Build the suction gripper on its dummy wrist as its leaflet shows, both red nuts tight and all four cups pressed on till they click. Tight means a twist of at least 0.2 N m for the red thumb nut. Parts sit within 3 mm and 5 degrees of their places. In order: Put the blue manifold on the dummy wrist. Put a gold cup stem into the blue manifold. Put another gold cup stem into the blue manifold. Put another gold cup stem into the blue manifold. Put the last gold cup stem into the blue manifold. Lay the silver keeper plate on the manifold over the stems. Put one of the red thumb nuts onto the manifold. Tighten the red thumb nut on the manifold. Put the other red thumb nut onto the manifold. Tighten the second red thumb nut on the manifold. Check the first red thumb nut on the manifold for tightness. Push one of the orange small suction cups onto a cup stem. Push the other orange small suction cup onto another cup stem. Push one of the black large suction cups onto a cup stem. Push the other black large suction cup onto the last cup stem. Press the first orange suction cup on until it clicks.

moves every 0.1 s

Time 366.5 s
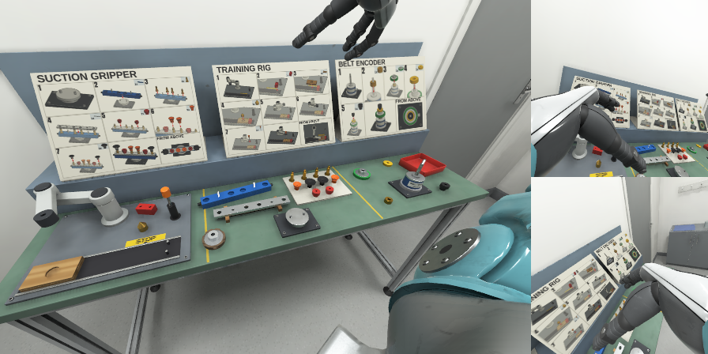C537 R526509353454563563586513550096t515488623i521606624m504606625e594492294 L416534289576543549539531413096t515512623i521394624m504394625e394584207 E459537

hold
R500498500 L500498500
R501493499e501491495 L501492499e498490495
R501486499e501482492 L501485499e499481491
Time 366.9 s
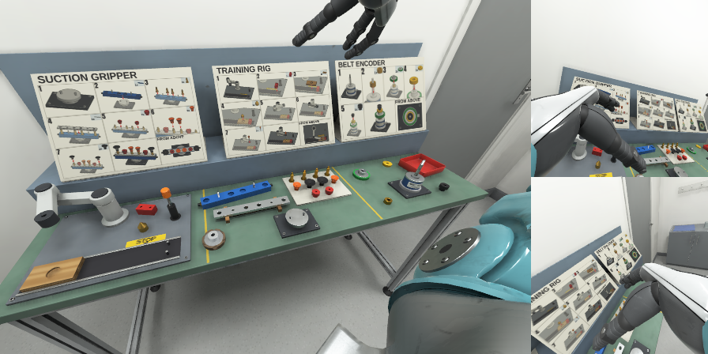C537 R526508353454563563586513550096t515488623i521606624m504606625e594493294 L416533289576543549538531413096t515512623i521394624m504394625e394584207 E459537

R501479498e501475491 L501479498e500475491
R501476499e500473491 L500476499e500473493
R500473500e499473491 L500474500e499471495
R500478500e500476494 L500478500e501475495
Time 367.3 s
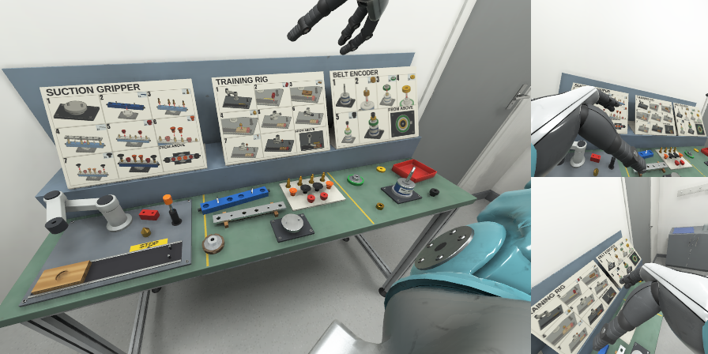C537 R524506356454563563586513550096t515488623i521606624m504606625e591490293 L413532292576543549538531413096t515512623i521394624m504394625e391581207 E459537

R500481500e500477496 L500481500e502478496
R500480500e500477495 L500481501e503478496
R500479500e500476495 L500480501e502477496
R500480500e500476496 L500479500e502477496
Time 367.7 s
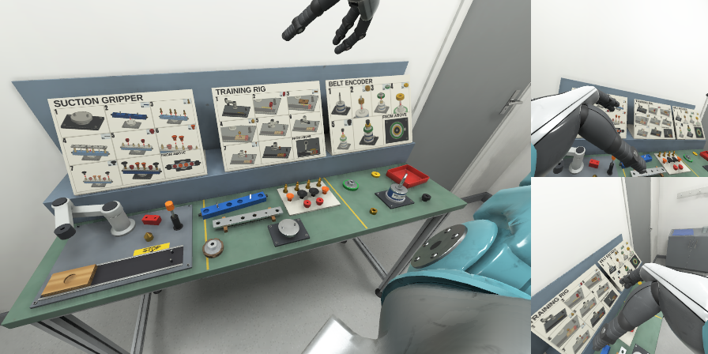C537 R522507358454563563586513550096t515488623i521606624m504606625e589489293 L411532294576543549539531413096t515512623i521394624m504394625e390580208 E459537

R500480500e500476496 L500480500e503478496
R500481500e500476496 L500481500e503478496
R499480501e499476496 L499481500e502478496
R499480501e499477497 L499480500e502478497
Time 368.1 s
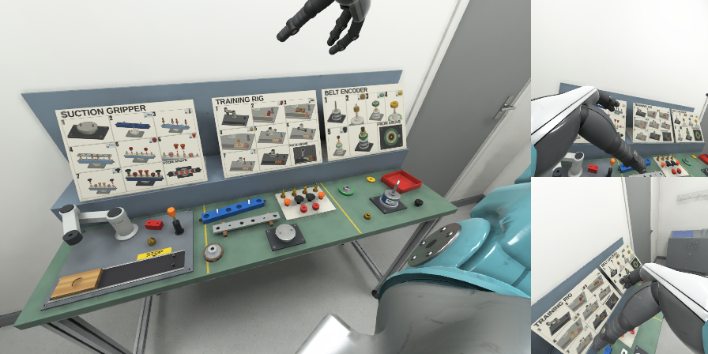C537 R520507360454563563586513550096t515488623i521606624m504606625e587487293 L409533296576543549538531413096t515512623i521394624m504394625e389579208 E459537

R499481500e499477497 L499480501e502478497
R500481500e500477496 L500481501e502478497
R500484501e500477497 L500484500e503480496
R499490501e500481498 L500490500e503485495
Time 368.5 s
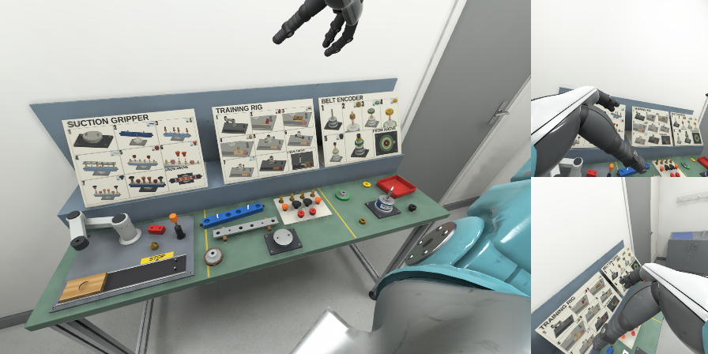C537 R518509362454563563586513550096t515488623i521606624m504606625e585486294 L408534298576543549538531413096t515512623i521394624m504394625e388579209 E459537

Re499490499 L499497501
hold
hold
hold
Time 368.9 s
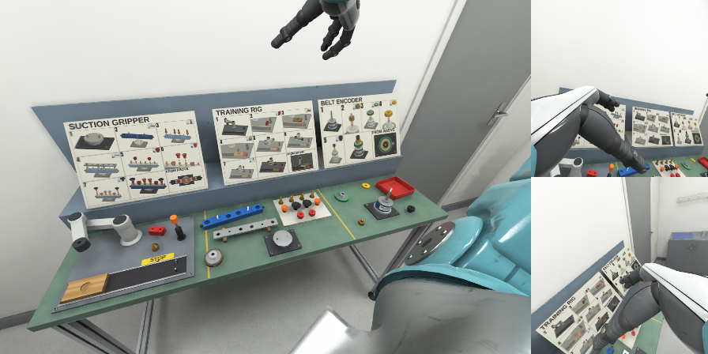C537 R518510362454563563586513550096t515488623i521606624m504606625e585485294 L408535299576543549539530413096t515512623i521394624m504394625e389578208 E459537

hold
hold
R498502500499499501500
R494507500496498505500
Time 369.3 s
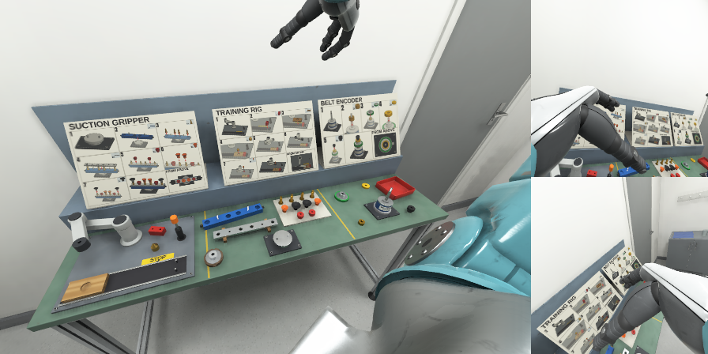C537 R517510362453563562585515550096t515488623i521606624m504606625e585485294 L408535299576543549539531413096t515512623i521394624m504394625e389578208 E459537

R489515499493497509500
R483522498489495514500e505509511
R477528495484494519500e507513514
R471531490480494525500e509518519
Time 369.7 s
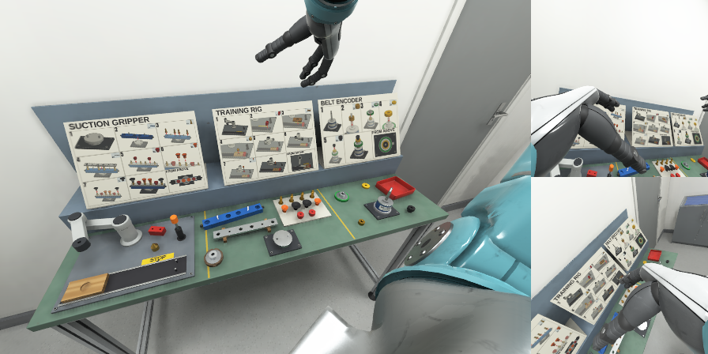C537 R508520360434560546574544550096t515488623i521606624m504606625e587489299 L408535298576543549539531413096t515512623i521394624m504394625e389578208 E459537

R466532485476494529500e511523523
R462530480471495534500e512528525
R460523476465498538500e512534526
R460514473460500541500e512540527
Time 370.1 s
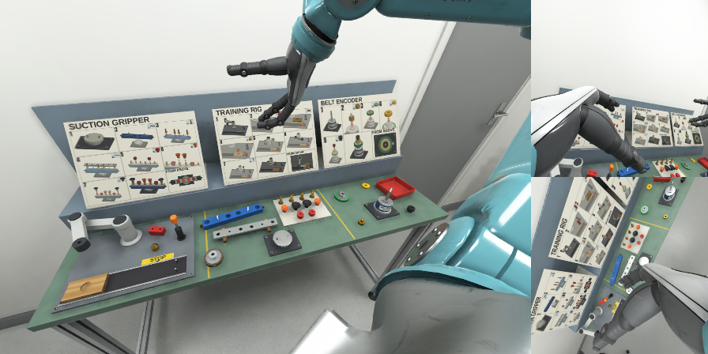C537 R490531350407531520535591520096t515488623i521606624m504606625e591500309 L408535298576543549539531413096t515512623i521394624m504394625e389578208 E459537

R462503474455503543500e512545527
R467492479450507544500e511550525
R475483489445510544500e509555522
R485479502440512543500e508560518
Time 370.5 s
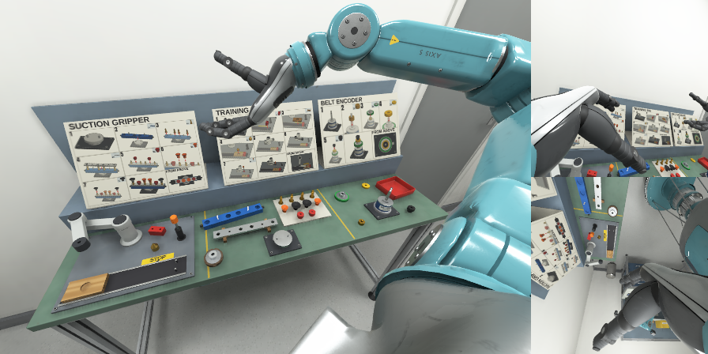C537 R477524343405484528471581448096t515488623i521606624m504606625e596520320 L408535298576543549539531413096t515512623i521394624m504394625e389578208 E459537

R495480516435513542500e507563513
R505488530432515539500
R513502541429515536500
R518518547428515533500
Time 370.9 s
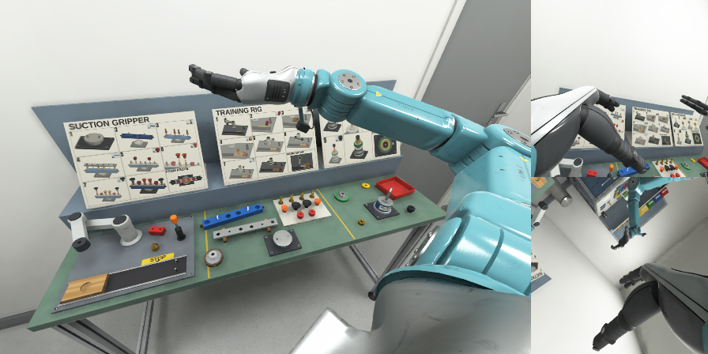C537 R481522359428487568436478427096t515488623i521606624m504606625e597548323 L408535298576543549539531413096t515512623i521394624m504394625e389578208 E459537

R521537549427514530500
R521555543427513527500e495560485
R518569532429512523500e492559481
R514579518431511519500e491553477
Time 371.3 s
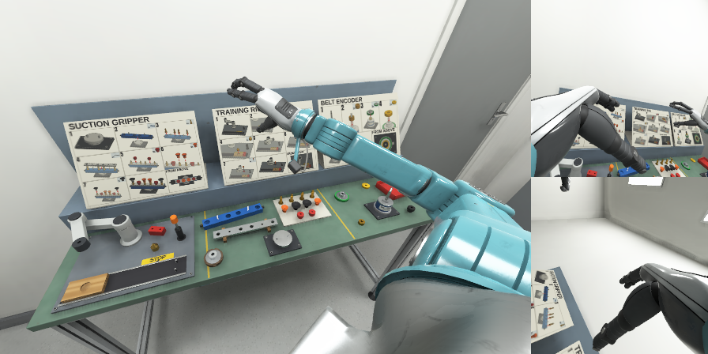C537 R490549375437540567451413506096t515488623i521606624m504606625e595573317 L408535298576543549539531413096t515512623i521394624m504394625e389578208 E459537

R511583506435510516500e490547475
R512583500440510513500e490542473
R515580497446510510500e491535473
R515572492452508507500e492528474
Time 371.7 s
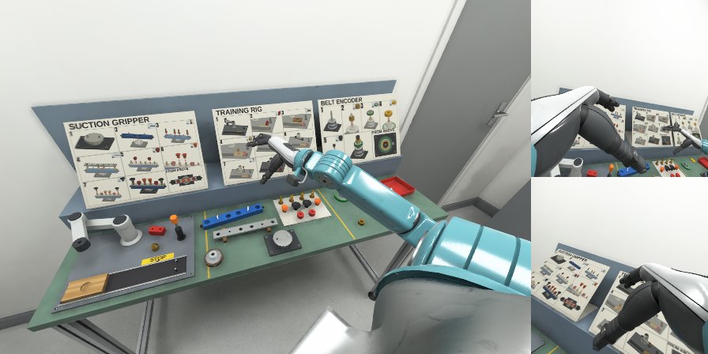C537 R495586373433570526472445579096t515488623i521606624m504606625e591591306 L408535298576543549539531413096t515512623i521394624m504394625e389578208 E459537

R513562485458506506500e493523476
R510552481464504505500e494518479
R507541481471503504500e495514482
R504530483478502503500e495510486
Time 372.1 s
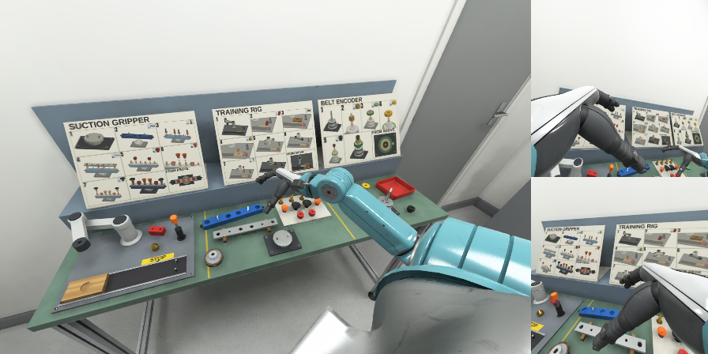C537 R499606364428569494480488597096t515488623i521606624m504606625e589600296 L408535298576543549539531413096t515512623i521394624m504394625e389578208 E459537

R503521486484501502500e497507490
R502512491490501501500e498504494
R501505496
hold
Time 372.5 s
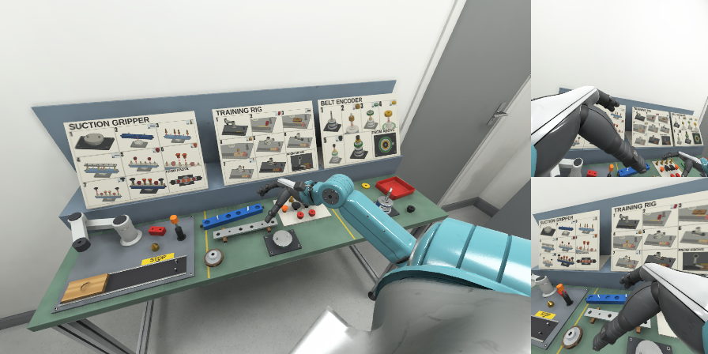C537 R499611361427567486482500598096t515488623i521606624m504606625e588602293 L408535299576543549539531413096t515512623i521394624m504394625e389578208 E459537

hold
hold
B504497494
B511491481
B519483465
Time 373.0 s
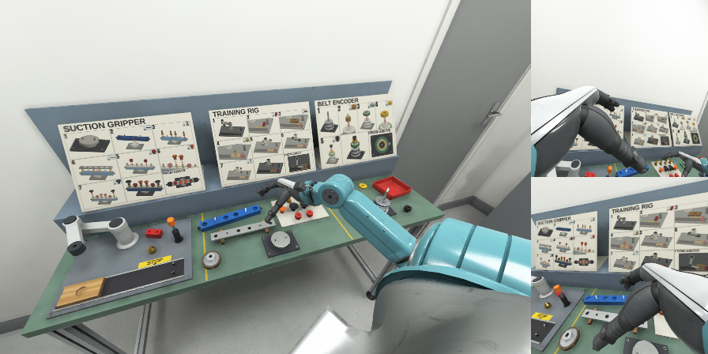C537 R499611361427567487482499598096t515488623i521606624m504606625e588602294 L407535299576543549539531413096t515512623i521394624m504394625e389578209 E459537

B526476451
B531470441
B534467435
R500500501 B535466433
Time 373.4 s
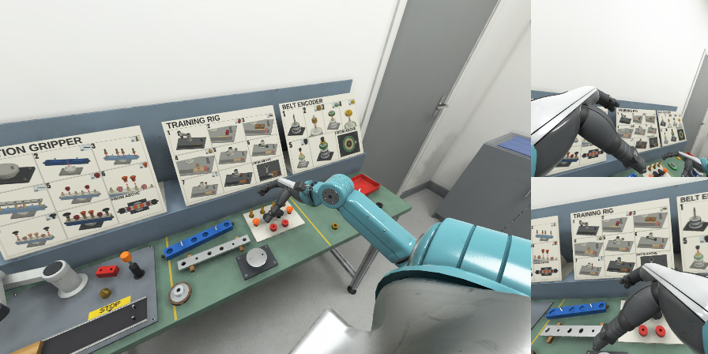C537 R499611361427567487482500598096t515488623i521606624m504606625e588602293 L408535299576543549539531413096t515512623i521394624m504394625e389578208 E459537

B535467435
B532470440
B526475449
B520482462
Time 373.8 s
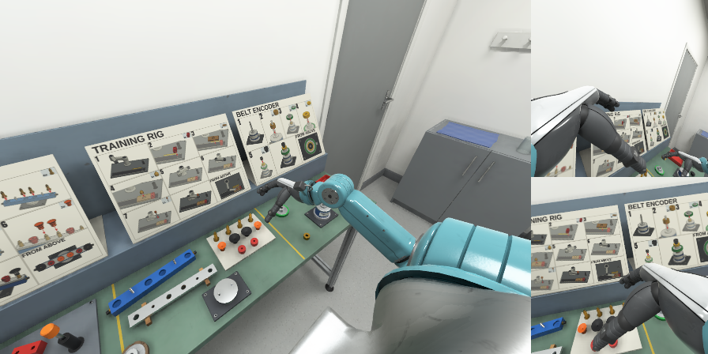C537 R499611361427567486482500598096t515488623i521606624m504606625e588602292 L408535298576543548538530413096t515512623i521394624m504394625e389578207 E459537

B512489477
hold
hold
hold
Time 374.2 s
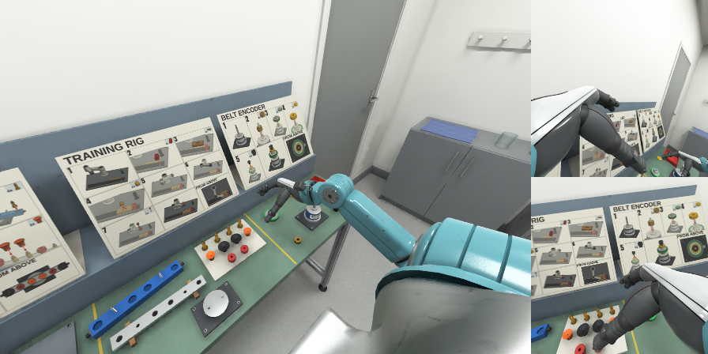C537 R499611361427567486481500598096t515488623i521606624m504606625e587602293 L408535299576543549538531413096t515512623i521394624m504394625e389578208 E459537

hold
hold
hold
hold
